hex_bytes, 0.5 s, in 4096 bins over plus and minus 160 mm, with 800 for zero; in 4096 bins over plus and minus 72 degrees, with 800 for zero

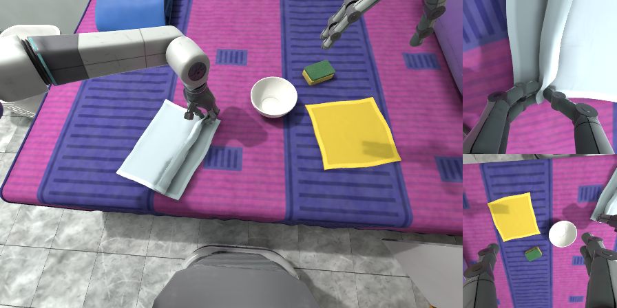R 231 249 300, 0 100 0, -100 0 7, 126, tips 0 -75 146, 12 74 147, -12 74 147. L -108 570 345, 0 100 0, -93 0 37, 6, tips 0 13 144, 12 -10 146, -12 -10 146. Camera 599, -3 94 35, 100 4 0

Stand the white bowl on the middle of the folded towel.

80080080080080080000080080080080080080080080080081351F7EE800800800C6A80081A8028007EB8018007E57FC
